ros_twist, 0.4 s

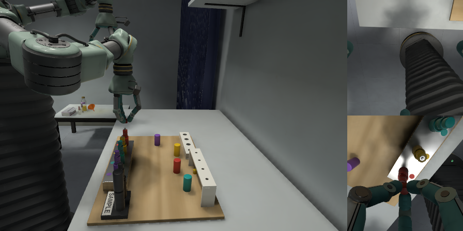R 361 -384 149, 0 -1 -100, -87 50 0, 7, tips 0 -13 146, 10 5 146, -9 5 146. L 453 -24 360, 0 0 -100, 0 -100 0, 142, tips 0 82 147, 71 -41 147, -71 -41 147. Base. Camera 76 -1011 400, 58 74 -33, 79 -61 4

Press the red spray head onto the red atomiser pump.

right_twist: {linear: {x: 0.002, y: 0.008, z: -0.003}, angular: {x: 0.00, y: 0.00, z: 0.00}}
right_gripper: {position: 0.000}
right_thumb: {thumb_x: 0.000, thumb_y: 0.000, thumb_z: 0.000}
right_index: {index_x: 0.000, index_y: 0.000, index_z: 0.000}
right_middle: {middle_x: 0.000, middle_y: 0.000, middle_z: 0.000}
left_twist: {linear: {x: 0.000, y: 0.000, z: 0.000}, angular: {x: 0.00, y: 0.00, z: 0.00}}
left_gripper: {position: 0.142}
left_thumb: {thumb_x: 0.000, thumb_y: 0.000, thumb_z: 0.000}
left_index: {index_x: 0.000, index_y: 0.000, index_z: 0.000}
left_middle: {middle_x: 0.000, middle_y: 0.000, middle_z: 0.000}
cmd_vel: {linear: {x: 0.000, y: 0.000}, angular: {z: 0.000}}
